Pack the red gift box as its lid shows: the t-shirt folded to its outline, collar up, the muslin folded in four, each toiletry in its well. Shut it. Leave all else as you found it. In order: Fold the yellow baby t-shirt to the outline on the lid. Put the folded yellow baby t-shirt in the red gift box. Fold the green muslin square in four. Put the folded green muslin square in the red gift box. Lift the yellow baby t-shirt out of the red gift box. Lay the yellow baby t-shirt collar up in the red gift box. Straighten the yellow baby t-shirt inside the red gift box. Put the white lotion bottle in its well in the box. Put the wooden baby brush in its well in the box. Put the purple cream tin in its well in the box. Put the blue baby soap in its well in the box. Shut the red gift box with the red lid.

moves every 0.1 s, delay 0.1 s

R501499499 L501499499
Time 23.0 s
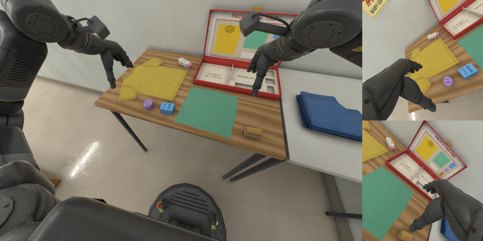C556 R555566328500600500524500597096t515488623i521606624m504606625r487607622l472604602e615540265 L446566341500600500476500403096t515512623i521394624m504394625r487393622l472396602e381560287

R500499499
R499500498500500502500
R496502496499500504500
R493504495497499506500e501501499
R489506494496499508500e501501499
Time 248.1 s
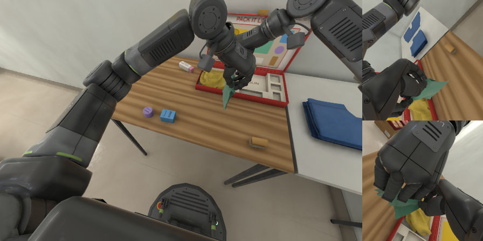C556 R547571351505598519403500526000t518547622i523559626m504552624r487550621l472552609e604547275 L541571329508596526404501527000t517454621i521439625m504442625r488445622l473443609e446558319

R506494500506503498500 L504494501508503497500
R506494500505503499500 L504495500508503498500
R505495500505503499500 L503495500507502498500
R504495500504502499500 L503495500506502498500
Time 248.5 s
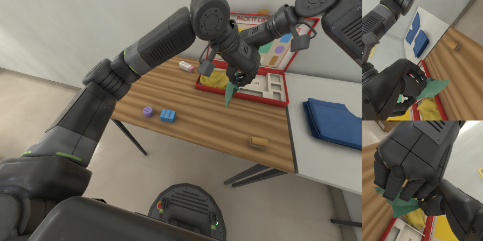C557 R550569352508596526405500530000t518547622i523559626m504552624r487550621l472552609e608546272 L543569330512592537405500531000t517454621i521439625m504442625r488445622l473443609e446557319

R502497500503501499500
R501498500
Lm500508497
hold
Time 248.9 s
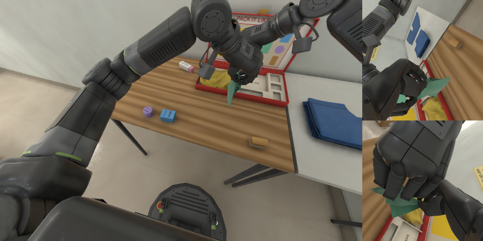C556 R552567352510595530405500532000t518547622i523559626m504552624r487550621l472552609e609545271 L544568330515590541405500532000t517454621i521439625m504442625r488445622l473443609e446556319

L499499499501500500500
Ll500501500
hold
Lt502479489
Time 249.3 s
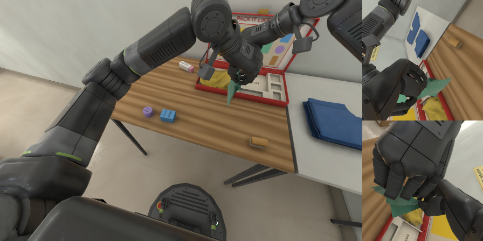C557 R552567352510595530405500532000t518547622i523559626m504552624r487550621l472552609e609545271 L544568330514590542405500532000t516454621i521439625m504443625r488445622l473443609e446556319

hold
R498499499
hold
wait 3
B505497500
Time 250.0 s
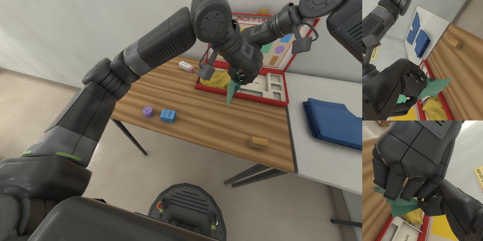C557 R552567352510595530405500532000t518547622i523559626m504552624r487550621l472552609e609545271 L544568330514590542405500532000t516454621i521439625m504443625r488445622l473444609e446556319

B515492500
B528485500
R503503503 B540479500
B547475499
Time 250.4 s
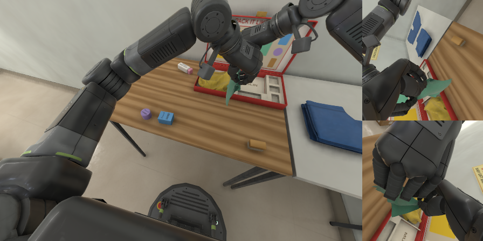C556 R552567353510595530405500532000t518547622i523559626m504552624r487550621l472552609e610546273 L545567331515589542405500532000t516454621i521439625m504443625r488445622l473444609e447557321

B549474499
B546475500
L498497496500500500500 B538480500
B526486500
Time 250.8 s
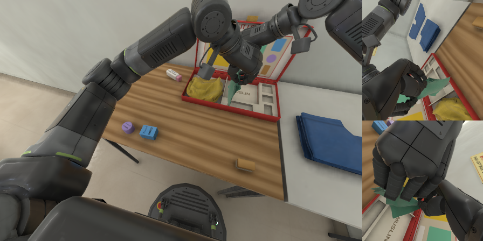C557 R551568352510595529405500532000t518547622i523559626m504552624r487550621l472552609e608545270 L544568330514590542405500532000t516454621i521439625m504442625r488445622l473444609e445556318

B513493500
L496497497
hold
hold
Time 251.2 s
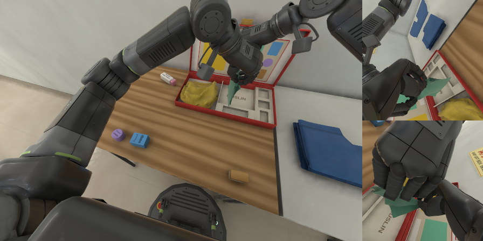C557 R551568351510595530405500532000t518547622i523559626m504552624r487550621l472552609e608545270 L543568329514590542405500532000t516454621i521439625m504442625r488445622l473444609e444556318

hold
hold
hold
hold
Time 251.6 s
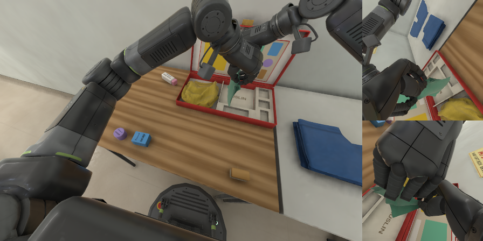C557 R552568352510595530405500532000t518547622i523559626m504552624r487550621l472552609e609546271 L544568330514590542405500532000t516454621i521439625m504442625r488445622l473444609e446556319

hold
hold
hold
hold
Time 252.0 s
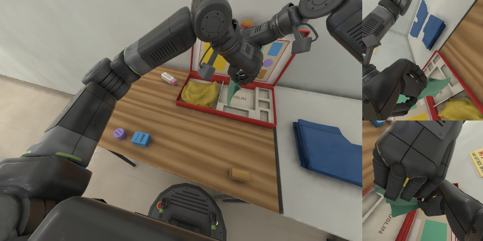C556 R552568352510595530405500532000t518547622i523559626m504552624r487550621l472552609e609545271 L544568330514590542405500532000t516454621i521439625m504442625r488445622l473444609e446556319

hold
hold
hold
hold
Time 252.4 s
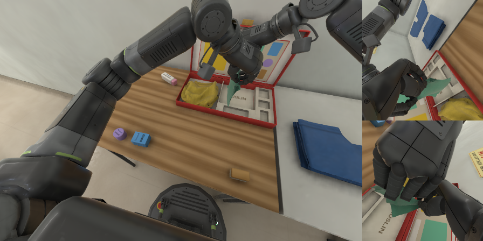C557 R552568352510595530405500532000t518547622i523559626m504552624r487550621l472552609e609545271 L544568330514590542405500532000t516454621i521439625m504442625r488445622l473444609e446556319

hold
R506499500 L506499500
R513499501 L513499501
R518499501 L518499501
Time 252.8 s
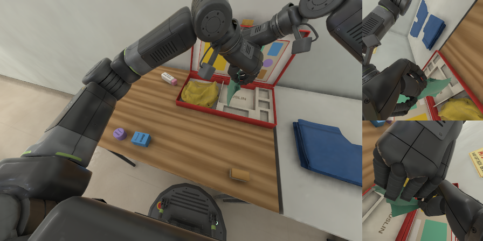C557 R552568352510595530405500532000t518547622i523559626m504552624r487550621l472552609e609546271 L545568330514590542405500532000t516454621i521439625m504443625r488445622l473444609e447556319

R519499502 L519499501
R520499502 L519499501
R520499502 L520499502
R521499502 L521499502
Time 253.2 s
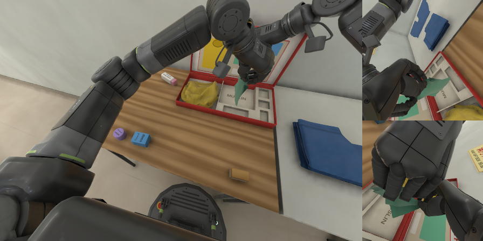C557 R560568353510595530405499532000t518547622i523559626m504552624r487550621l472552609e611547269 L553568331514590541405500532000t516454621i521439625m504442625r488445622l473444609e454555319

R522499502 L522499502
R523499502 L522499502
R524499503 L523499502
R524499503499500499500 L524499502
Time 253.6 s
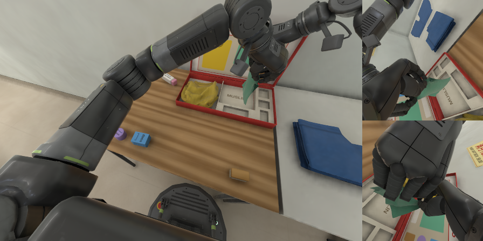C557 R570568354509595530405499532000t518547622i523559626m504552624r487550621l472552609e613547267 L562568332514590541405500532000t516454621i521439625m504442625r488445622l473444609e463554317

R524500503e500497500 L525500503
R524501502e502498498 L525501502e522489493
R526503502e502500498 L525502502e521485492
R526503502e501501499 L525503502e521484491
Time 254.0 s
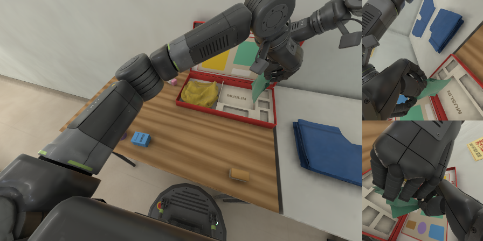C557 R580568356510595529405500532000t518547622i523559626m504552624r487550621l472552609e614547266 L573569334514590541405500532000t516454621i521439625m504442625r488445622l473444609e472551314

R526503502 L525503502e523487489
R526504503 L526504502e526487487
R525505503 L524505502e526489487
R517512502 L517512502e518495490
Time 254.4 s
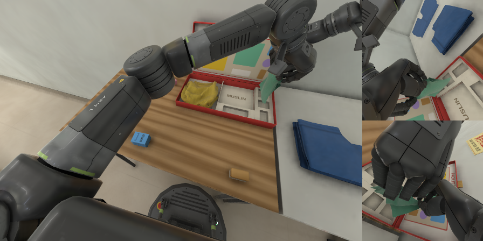C556 R591571357510595529405500532000t518547622i523559626m504552624r487550621l472552609e614547266 L584571335514590541405500532000t516454621i521439625m504442625r488445622l473444609e481545310

R508519502 L507519503e507501496
R494520504 L494520504e493502504
R484519505 L483518505e483502510
R478516507500500499500 L478515506500500499500e479505512
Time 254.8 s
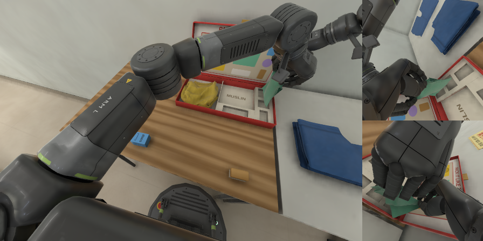C557 R594578359510595529405500532000t518547622i523559626m504552624r487550621l472552609e613551267 L587579337514590542405500532000t516454621i521439625m504442625r488445622l473444609e482543310

R478514506500500498500 L477514506499500498500e476509511
R478512506499500496500 L478513506498500496500
R477511506499500495500 L478511506498500495500
R477510507499500495500 L477511506498500495500
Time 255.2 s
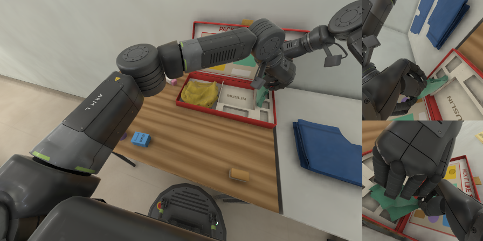C556 R588584361513595528405503532000t518547622i523559626m504552624r487550621l472552609e611553269 L580584340517590541405503532000t516454621i521439625m504442625r488445622l473444609e474546314

R477510507499500495500 L478510507498500495500
R479509506498500494500 L479510507498500495500
R480510505498500494500 L480510505498500494500
R482509505499500495500 L481509505498500494500
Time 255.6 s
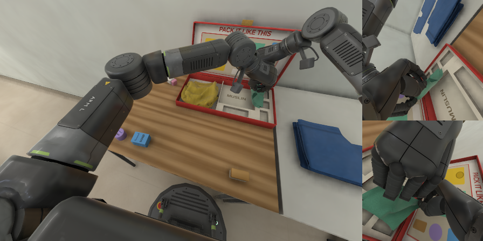C556 R579589364520595526406511532000t518547622i523559626m504552624r487550621l472552609e607553273 L572589342523589538406511532000t516453621i521439625m504442625r488445622l473444609e463553317

R483509505499500495500 L482509505498500495500
R483508504499500495500 L484509504499500496500r500501500
R484507503499500496500 L486508503499500496500
R490504502 L491504502
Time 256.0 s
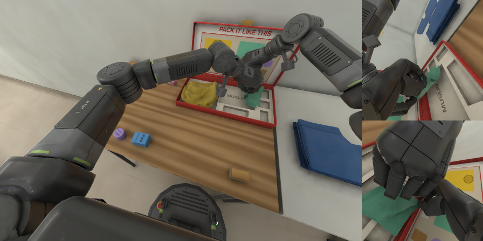C556 R573593367527593524407519532000t518547622i523559626m504552624r487550621l472552609e602553277 L565593345530588536407518532000t517453621i521439625m504442625r488445622l473444609e454559318

hold
L499499499
R500499498500500500500
hold
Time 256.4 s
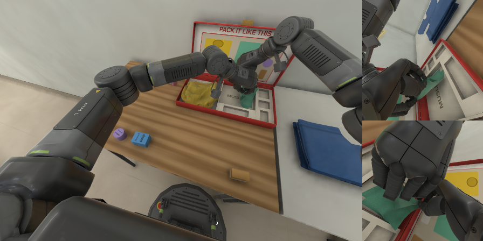C556 R570595367528593523407520531000t518547622i523559626m504552624r487550621l472552609e600554278 L563595345532588536407521532000t517453621i521439625m504442625r488446622l473444609e451561318

R498500499 L497500499
R495502500500500499500 L495503500500500499500
R492505501500500498500 L492506500
R490507501500500498500 L490507501499500498500
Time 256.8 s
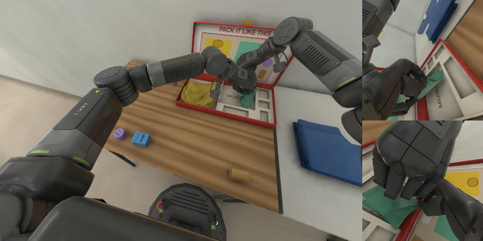C556 R570595367529593523407521531000t518547622i523559626m504552624r487550621l472552609e600554278 L562596346532588535407521532000t517453621i521439625m504442625r488446622l473444609e450562318

R489508501500500498500 L489508501
R489508501 L490509501499500498500
R490509501500500498500e494501503 L489510501
R490510500501500498500 L489511501500500499500
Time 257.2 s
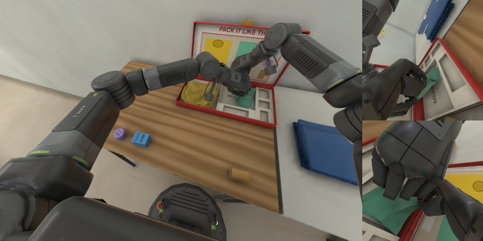C556 R566599368531592523408523531000t518547622i523559626m504552624r487550621l472552609e598555280 L559599346534587534408523531000t517453621i521439625m504442625r488446622l473444609e446565318

R489509501501499498500 L490511501500499499500
R489509501502499498500 L490510501
R490509501 L491511501499500499500
R492509500501500499500 L491510502
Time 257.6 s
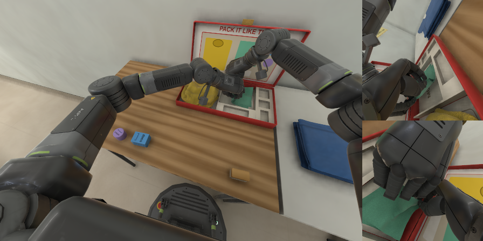C557 R562603369534591524408526531000t518547622i523559626m504552624r487550621l472552609e596556281 L555604347535587534408525531000t517453621i521439625m504442625r488446622l473444609e442569317

R493509500501500499500 L493509501500500499500
R494508500 L494508500
R495506500 L496506500
hold
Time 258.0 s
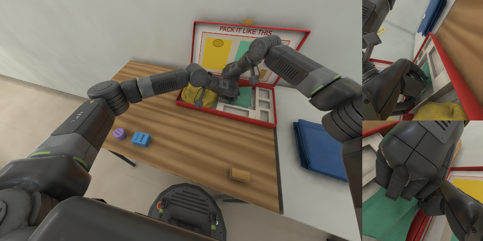C557 R559607370535590526409526531000t518547622i523559626m504552624r487550621l472552609e595558281 L552608348536587534408526531000t517453621i521439625m504442625r488446622l473444609e439572316

L499500499
hold
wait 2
R499500499t501521489 L499499499t502481490
Rt500514493i497485494m500497498r500502500l500502500 Lt501488494i500513496m501505497r500498500l500498500
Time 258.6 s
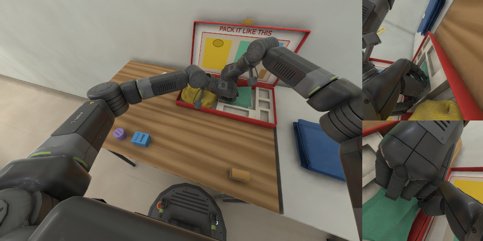C557 R559608370535590526409526531000t518547622i523559626m504552624r487550621l472552609e594558282 L551609348536587534408526531000t517453621i521439625m504442625r488446622l473444609e439572316

R499500499t498499500i497494498m500503500r500507500l500505500 L498498500t499504501i500505499m501500500r500494500l500494500
R499499499t497490502i498498499m500505501r500508500l500507500 Lt498513503i500501500m500497500r500493500l500494500
R499498499t498483503i499503500m500510502r500510500l500510500 L499497499t498518503i500496500m500493500r500492500l500493500
R499497499t498486503i500501500m500507502r500504500l501505500 L499496499t498513503i500497501m500497501r500497500l500497500
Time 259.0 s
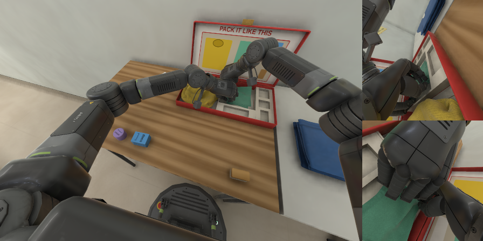C557 R559608370535590526409526531000t516542622i521558625m504555624r487557621l472558609e594559282 L551609348536587534408526531004t516460623i521441625m504441625r488440622l473438609e439572316

R498494499t499490501i500504500m500511501r500505500l501506500 L499494499t500509501i500495500m500495500r500495500l500495500
R497492499t500497501m500510502 L498493499t500503500m500498500r500497500
R495489499t500499500m500510501 L497490499i500498500
R496488498t500501500m500503501 L496488500
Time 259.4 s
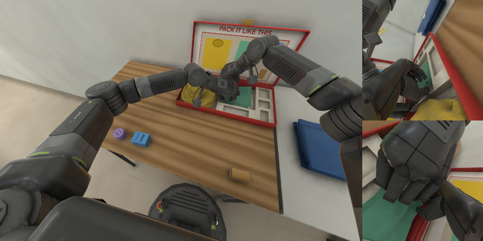C557 R558606370535590526409526531019t515530625i521562625m504565626r487563621l473565609e594558282 L550607348536587534408526531021t515471624i521436625m504435625r488435622l473433609e438572316

R495484498m500497499 L496484500
R496484498 L496484500
R497488498m500496500 L497488500
hold
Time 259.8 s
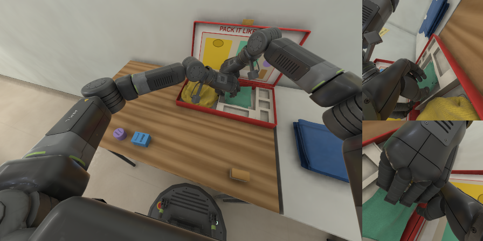C557 R556601369535590526409526531017t515531624i521562625m504564625r487563621l473565609e594555282 L549602348536587534408526531021t515471624i521435626m504435625r488435622l473433609e437569317

Rm500499500
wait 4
R500498499
hold
hold
hold
R500488495t500499500i500501500m500501500r500501500l500501500 L495486499e496491501
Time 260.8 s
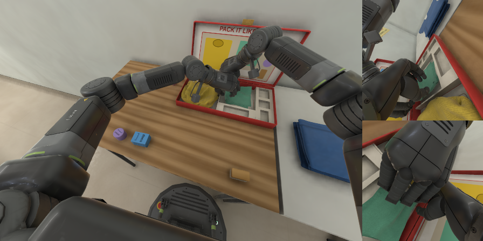C557 R556600369535590526409526531016t515531624i521562625m504562625r487563621l473565609e594555282 L549601348536587534408526531021t515471624i521435626m504435625r488435622l473433609e437569317

R501477490t500498500i500503500m500503500r500502500l500502500 L489474499t500501500i500499500m500499500r500499500l500499500e491485502
R502470486500501501500m500502500e511485494 L484465499500499501500e487481501
R504472484499502503500t500498500m500502500r500502500l500502500e513487492 L480468500498498502500t500502500i500498500m500498500r500498500l500498500e487483500
R509474482498504507500 L475472504495495504500e486481500
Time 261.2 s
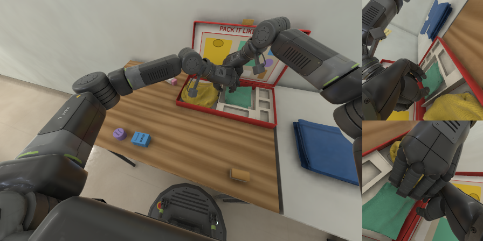C557 R557593366535590526409526532020t515530625i521565625m504565625r487565621l473567609e597551280 L545593348535587534408526530022t515472624i521435626m504435625r488434622l473432609e433564317

R513478480498506510500t500498500i500501500m500502500r500501500l500502500 L468479508493492507500t500502500i500498500m500498500r500498500l500498500e485480499
R516479478497507512500m500501500r500501500 L463480512491489509500l499499500e484479498
R516477476498507513500t501498500i500502500m500501500r500501500 L461480513490488510500t500502500i500498500m500498500r500498500l498499500e485479497
R517478476497507513500m500501500r500501500 L461480511490489510500t500502500m500498500e487479497
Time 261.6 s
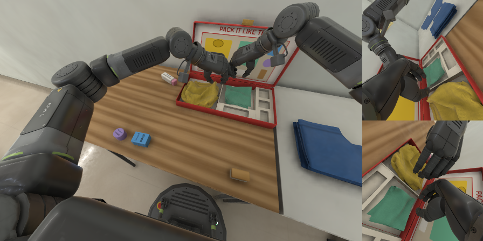C557 R561584359525595521409516538023t514528625i521566625m504566625r487566621l473569609e605549274 L532584351525592530404520519026t515474624i521433626m504433625r488432622l473430609e426555317

R517478476497508513500r500501500l500501500 L460481512491488510500t500503500i500497500m500497500r500497500l500498500
R515482475497510510500t500499500m500501500r500501500 L459484512491487508500i500498500m500498500r500498500
R515486473497512508500i500501500m500501500r500501500l500502500 L456487514493486506500t500502500i500498500m500498500r500498500l500498500
R513490472497513506500l500501500 L453492515495485502500
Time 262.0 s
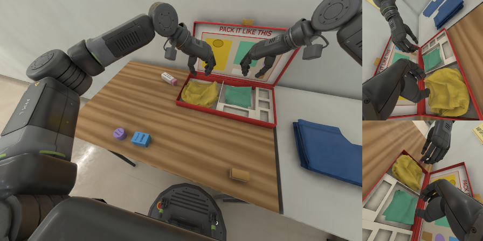C557 R567576349510598515413502549026t515526625i521567625m504567625r487568621l473570609e615549265 L515577356508598520400508500031t515476624i521430626m504430625r488429622l473428609e420548315

R513493472496514504500t500499500i500501500m500501500r500501500l500501500 L452496516497483499500t500502500i500498500m500498500r500498500l500498500e469498487
R513494473496514503500m500501500 L452499515498483498500e468499485
R513494473496514503500t500499500i500501500m500501500r500501500l500501500 L453499515499483498500t500503500i500498500m500498500r500498500l500498500e471500485
R512494474497514503500t500499500 L455499515499483498500e474502485
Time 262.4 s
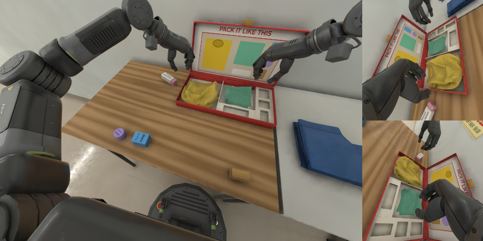C556 R573573337506599509424499565028t515526624i521568625m504568625r487569622l473571609e623549254 L496575363504599515403507477035t515478624i521428626m504428625r488427622l473426609e408546310

R512495475497513503500t500499500i500501500m500501500r500501500l500501500 L457500515499484498500i500498500m500498500r500498500l499498500e476502485
R511495476497512503500t500499500 L459499514499485498500e479500486
R510496477496511503500t500499500i500501500m500501500r500501500l500501500 L462499513499486498500t501502500i500498500r500498500l500498500
R510495480497510503500 L466498512499487498500m500499500r500499500
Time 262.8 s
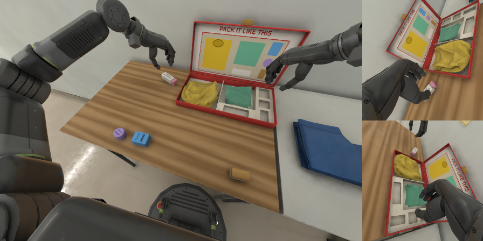C557 R578571327503600504438499578030t515525624i521569625m504569625r487570622l473572609e629548244 L478575369503599514411510455039t514480624i521426626m504426625r488425622l472424609e397547303

R509495482498509502500 L470499510499489499500
R505497489498506501500 L481499506
R502498495 L492499502500498500500
hold
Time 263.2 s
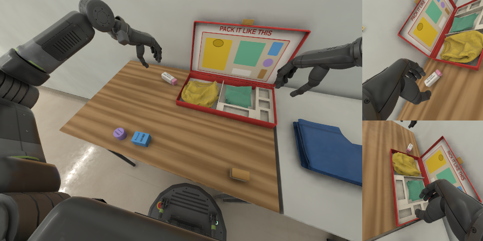C557 R581570320500600500448500585031t515524624i521570625m504570625r487570622l473572609e632548237 L466575374503599513419511442042t515482624i521425626m504425625r488424622l473422609e392547300

hold
L501499498
Li500499500m500501500
Lt500507501i499491501m500510495r500506498l500501500
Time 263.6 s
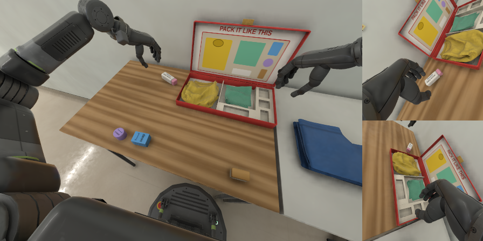C557 R581570320500600499448500586031t515524624i521570625m504570625r487570622l473572609e632547237 L466575374503599513419511442042t515482624i521425626m504425625r488424622l473422609e392547299

Lt499518502i496480501m501523480r500520487l502516497
Lt500526500i495477500m502529461r502535464l506535481
Lt500522498i495480497m502520456r503529455l506535463
Lt500514497i497488497m501508472r502514463l503520458
